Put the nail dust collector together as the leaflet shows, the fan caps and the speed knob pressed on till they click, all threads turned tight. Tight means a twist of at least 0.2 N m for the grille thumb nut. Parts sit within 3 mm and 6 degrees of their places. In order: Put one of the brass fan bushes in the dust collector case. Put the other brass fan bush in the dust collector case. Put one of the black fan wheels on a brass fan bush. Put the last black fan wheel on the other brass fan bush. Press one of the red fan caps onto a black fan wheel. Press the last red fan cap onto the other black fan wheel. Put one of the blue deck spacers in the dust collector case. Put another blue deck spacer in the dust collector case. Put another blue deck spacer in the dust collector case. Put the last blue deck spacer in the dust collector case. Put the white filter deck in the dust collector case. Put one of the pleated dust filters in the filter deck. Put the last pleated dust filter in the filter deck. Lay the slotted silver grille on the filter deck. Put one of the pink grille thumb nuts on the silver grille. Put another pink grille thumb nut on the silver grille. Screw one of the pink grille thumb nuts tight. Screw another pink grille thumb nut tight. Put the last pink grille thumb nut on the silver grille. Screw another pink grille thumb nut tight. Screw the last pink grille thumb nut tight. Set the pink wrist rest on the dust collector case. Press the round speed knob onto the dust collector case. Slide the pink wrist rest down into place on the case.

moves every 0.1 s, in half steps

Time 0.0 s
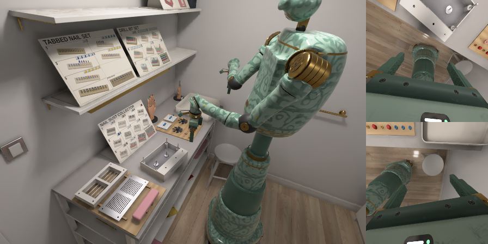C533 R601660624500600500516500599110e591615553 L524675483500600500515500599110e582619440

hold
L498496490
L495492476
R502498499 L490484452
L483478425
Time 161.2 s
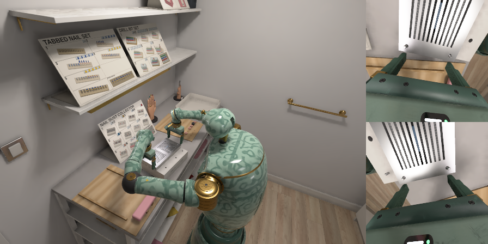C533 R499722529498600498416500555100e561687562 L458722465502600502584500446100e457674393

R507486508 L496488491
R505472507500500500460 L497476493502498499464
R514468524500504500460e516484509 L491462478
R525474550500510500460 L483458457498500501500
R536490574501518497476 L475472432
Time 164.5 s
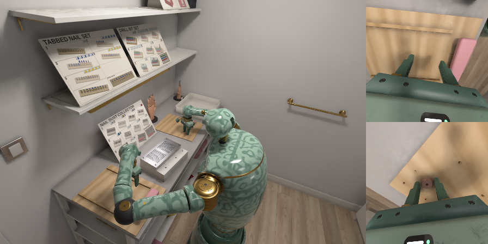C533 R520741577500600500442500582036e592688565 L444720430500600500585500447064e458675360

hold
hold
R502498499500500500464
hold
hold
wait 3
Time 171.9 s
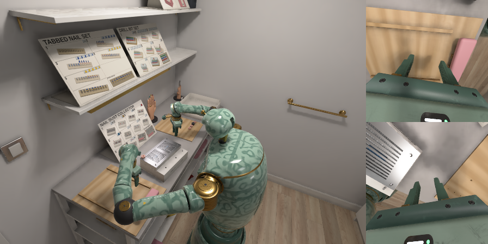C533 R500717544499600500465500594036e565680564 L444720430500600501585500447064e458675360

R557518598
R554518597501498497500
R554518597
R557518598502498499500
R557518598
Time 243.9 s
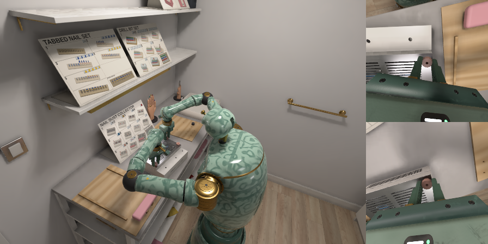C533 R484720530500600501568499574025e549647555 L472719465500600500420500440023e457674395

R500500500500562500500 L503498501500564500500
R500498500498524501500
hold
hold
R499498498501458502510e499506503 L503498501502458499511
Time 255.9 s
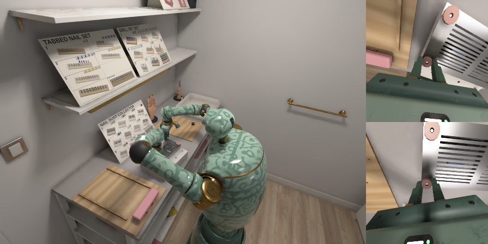C533 R483720530500600500466500406024e549673559 L472720465500600500544500590023e466636400

R502500499500602500500 L502500499499606498500
R502500499500608500500 L502500499499610498500
R502500499500608500500 L502500499500608500500
R501500497500606500500 L502498499499608498500
R501500497500606500500 L502498499499608498500
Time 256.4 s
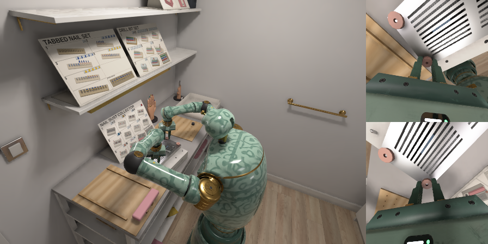C533 R484720530500600500403500476024e550667560 L472720465500600500599500511024e461647396

R501500497500606500500 L502498499500608500500
R501500497500608500500e499470496 L503498501500610500500
R501500497500606500500 L503498501499608498500
R499500498500606500500 L503498501499608498500
R499500498498606501500 L503498501500608500500
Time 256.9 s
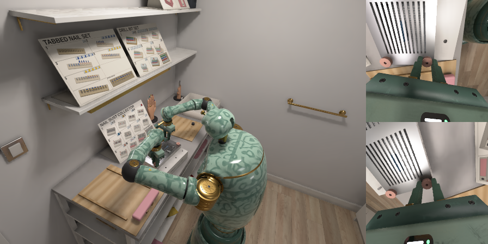C533 R484720530500600501427500568024e550659559 L472720465500600500563500422023e458658395

R499500498498606501500 L503498501500606500500
R500500500500608500500 L503498501500608500500
R500500500500608500500 L503498501499610498500
R500500500500606500500e499470492 L503498501499610498500
R501500497500606500500 L503498501500610500500
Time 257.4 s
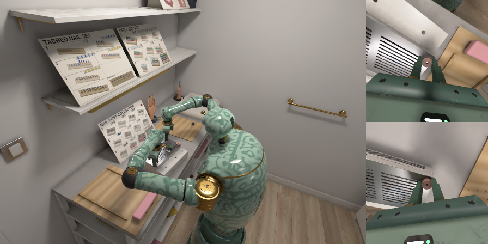C533 R484720530500600500516500599024e550652557 L472720465500600500468500405023e457668395

R501500497500608500500 L503498501500610500500
R501500497500606500500 L503498501500608500500
R502500499500598500500 L503498501500600500500
R502500499500564500500 L503498501500564500500
L503498501500524500500
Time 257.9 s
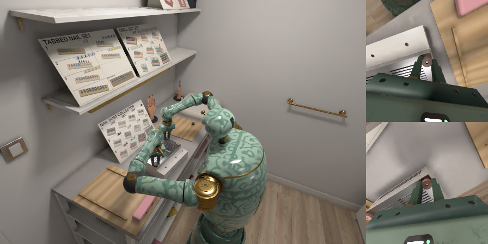C533 R484720530500600500581500559024e549646555 L472720465500600500410500456023e458677396

hold
hold
R499500498500458500511e499506503 L503498501500456500511
R499500498500414500500 L503498501500412500500
R500498500500396500500 L502500499500394500500
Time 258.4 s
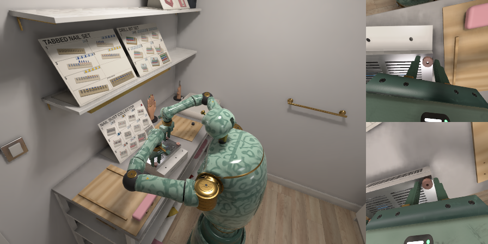C533 R483720530500600500552500586035e549648555 L472720465500600500435500424034e457674396

R503498501500396500500 L501500497502394499500
R502498499500396500500 L501498497502394499500
R502500499500398500500 L500498500500396500500
R500500500500398500500 L500498500500396500500
R500500500500398500500 L502498499500396500500e503472501
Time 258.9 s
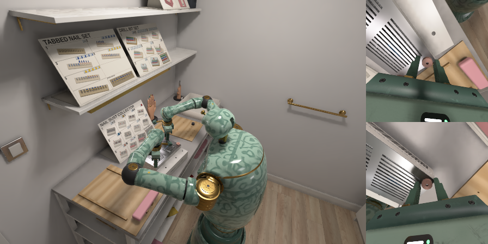C533 R483720530500600500460500592035e550655558 L472720465500600500525500403034e457663395

R500498500500396500500 L501498497502394499500
R502498499501396502500 L501500497502394499500
R502498499501398502500e501518504 L500498500501396502500
R502500499500398500500 L502498499500396500500
R499500498500398500500 L502498499500396500500
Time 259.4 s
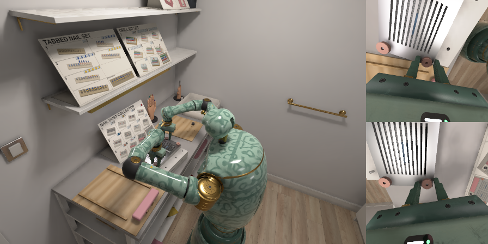C533 R484720530500600500404500529035e550662559 L472720465500600500591500458034e459654395

R500498500500398500500 L499500498500396500500
R500498500500396500500 L500498500500396500500
R502500499500398500500 L502498499502396499500
R502500499501396502500 L502498499503394501500
R502498499501396502500 L501500497501394502500
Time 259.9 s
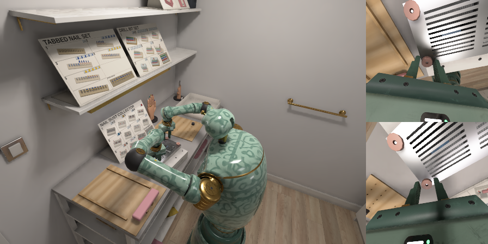C533 R483720530500600500420500440035e550669560 L472720465500600500586500551034e462644397

R500498500500396500500 L501498497500396500500
R500500500500402500500 L499498498502400499500e522458513
R499500498500424500500 L500498500502422499500
R502498499501458502484 L502498499500458500484
R502498499501520502500 L502498499500522500500
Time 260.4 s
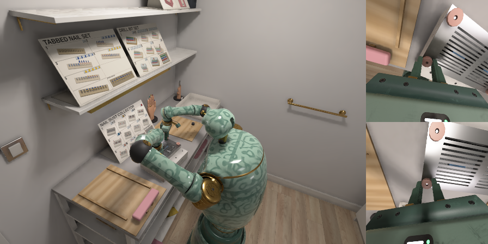C533 R483720530500600500480500402024e549674559 L472720465500600500530500595023e467635400

R502500499500576500500 L500500500500578500500
R502500499499602498500 L500500500498604501500
R502500499499606498500 L500500500498608501500
R502500499500604500500 L502500499500608500500
R502500499500604500500 L502500499499608498500
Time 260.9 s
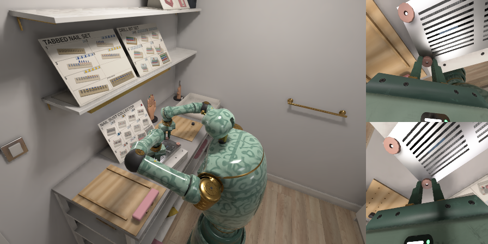C533 R483720530500600500410500456024e550668560 L472720465500600500595500532023e462645397

R502500499500606500500 L502500499497608499500
R501500497500606500500 L503500501498608501500
R501500497500604500500e499468496 L503498501500606500500
R500500500500606500500 L503498501499608498500
R500500500500606500500 L503498501499608498500
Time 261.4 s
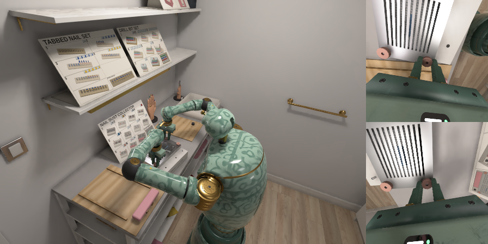C533 R484720530500600500409500540023e550661559 L472720465500600500585500447023e458656395

R500500500500606500500 L503498501499608498500
R500500500500604500500 L503498501499606498500
R500500500500606500500 L503498501499606498500
R499500498500608500500 L503498501500608500500
R500500500498608501500 L504498500500610500500
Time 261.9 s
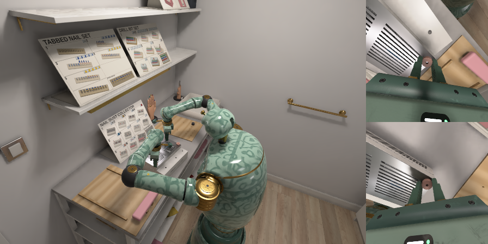C533 R483720530500600500490500600026e549654558 L472720465500600500493500400024e457666395

R502500499498606501500 L504498500500610500500
R502500499500602500500e498468490 L503500501500604500500
R502498499500566500493 L501500502500566500500
R502498499500526500504 L501500502500526500493
hold
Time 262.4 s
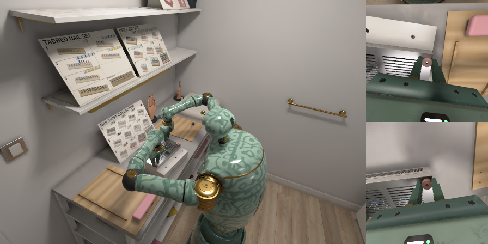C533 R483720530500600500546500589024e549649556 L472720465500600500438500421024e457673395

hold
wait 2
L503500501500542500500
L503500501500578500500
L503500501500562500500
hold
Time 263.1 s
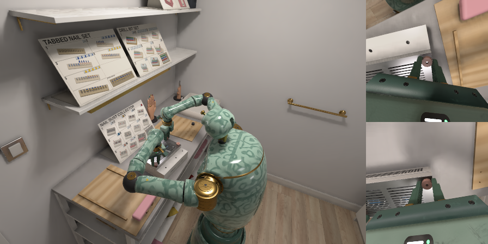C533 R483720530500600500546500589024e549649556 L472720465500600500414500448025e457676396

hold
hold
R502498499500546500500 L504500500500502500510
R502498499500592500500 L504498499
R500498500500612500500 L504486499500498500500
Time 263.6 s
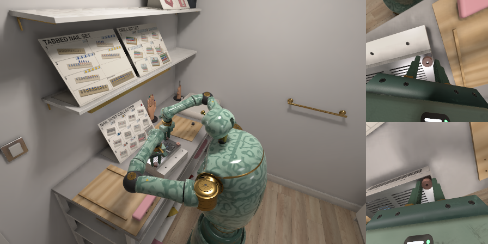C533 R484720530500600500571500570026e549646555 L472720465500600500413500450035e457676396

R500498500500606500500e498488494 L503472497500490500500
R502498499500568500500 L510466487500468500500
R502498499500528500510 L517470474500446500500
L525482445502436499500
R499496498 L527496422502434499526
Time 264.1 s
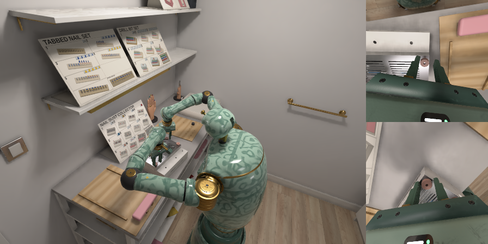C533 R484720530500600500596500526034e549645554 L475713459500600500435500424035e456666390

R499484498 L514506417499434498500
R503466501500496500500 L498508425499434498500
R518444512500488500500 L490508431499432498500
R536432526500482500500 L486508432500428500500e508492428
R561452544500478500500 L482508428498426501500
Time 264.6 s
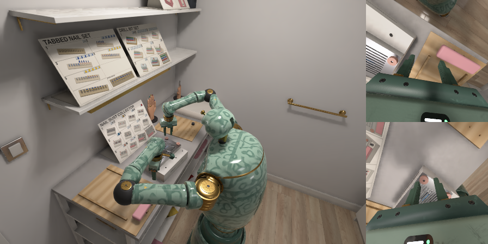C533 R487710533500600500594500533034e554640555 L475715439500600501492501400061e457662370

R578484559500476500500 L479510422497426499500
R580510571500478500500 L479510420499428498500
R574520578499480498503 L476510419500426500500
R568522585501480497500 L476510424498426501500
R562524589502478499500 L479512431498426501500
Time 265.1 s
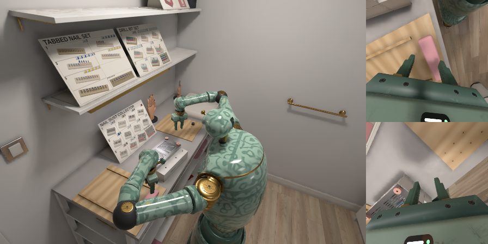C533 R506711551500600500586500551037e577648564 L469718419500600501557501418061e464661347

R557524594502476499500 L482512440500430500500
R554524597501476497500 L483514442500434500500
R550522597501476497500 L482522445498450501500
R548524597502478499500 L484528450498466501500
R548524599502478499500 L493524471
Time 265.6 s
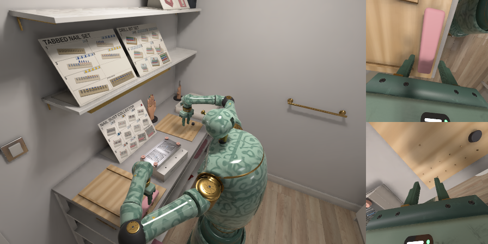C533 R519717577500600500573500568037e591658567 L465724404500600500590500457061e472664333

R546522598500478500500 L498516490500494500500
R546524598500478500500
R546526598502476499500 L500502500
R545530596503474501500e499506503
R543532591503474501500
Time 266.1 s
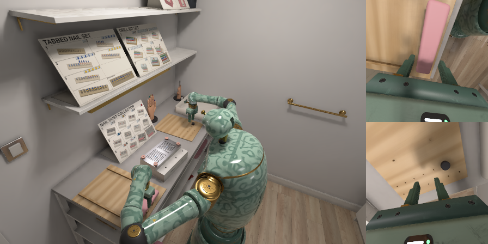C533 R530723600500600499559501581037e594663567 L464726403500600500591500460061e473666331

R535532576502480499500
R526534554502488499500
R515528531
R504518511504498500500
hold
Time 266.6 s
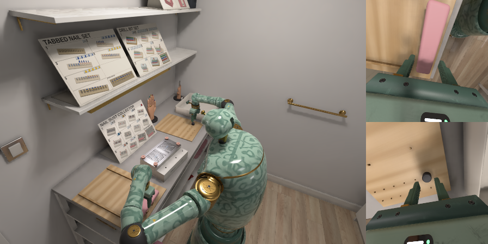C533 R537731614500600500548500588037e591665568 L465726403500600500591500459061e473666331

hold
R500500500500500500500
hold
hold
R502498499 L502510499
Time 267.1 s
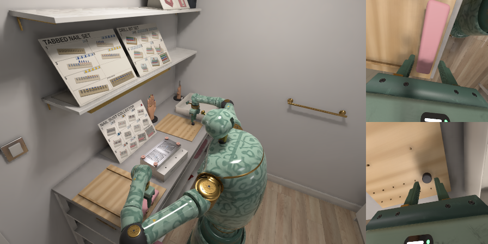C533 R536732614500600500548500588037e591665568 L464726403500600500591500459061e473666332

L503522501
L501528502500498500500
L501530502
L500524500
L502518499
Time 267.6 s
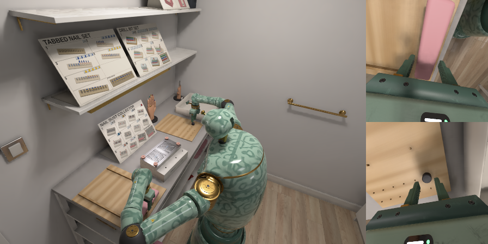C533 R536732614500600500548500588037e591665568 L465732403500600500592500460061e472668332

hold
hold
L500500500
L500500500500500500460
L500500500500500500460
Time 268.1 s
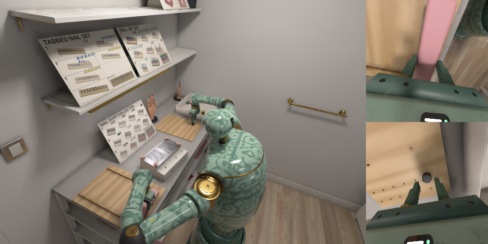C533 R536732614500600500548500588037e591665568 L465734403500600500592500460049e472669332

L502498499500500500460
L502498499500500500490
L500498500500500500490
L500500500500500500490
hold
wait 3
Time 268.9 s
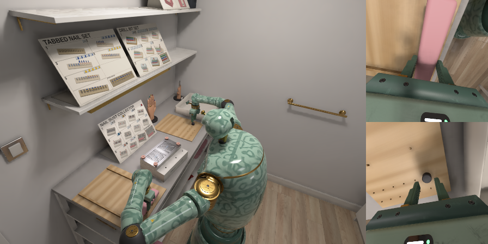C533 R536732614500600500548500588037e591665568 L465734403500600500592500460049e472669333

L502482499
L504462505
L516446530500502500500
L535438559500504500500
L545440579500506500500
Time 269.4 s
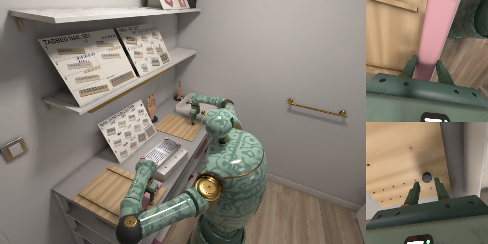C533 R536732614500600500548500588037e591665568 L469722412500600500591500458049e468664338

L550444588500506500500
L554448591500506500500
L554450592502506499500e474442607
L554452592502506499500
L554454591502506499500
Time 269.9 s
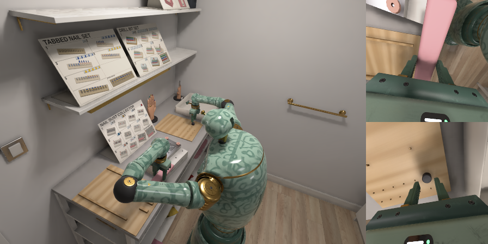C533 R536732614500600500548500588037e591665568 L483709436499600499589500454049e460649366

L552454591
L551452594502504499500
L547454595502506499500
L539454598502506499500
L519464600502506499500
